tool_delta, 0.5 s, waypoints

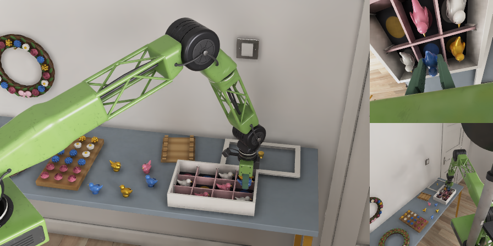R 203 1286 1482, 0 100 0, 18 0 98, 26. Base. Camera 1339, -1 56 83, 100 2 0

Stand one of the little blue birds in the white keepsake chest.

R500500532500500500494 B500500500
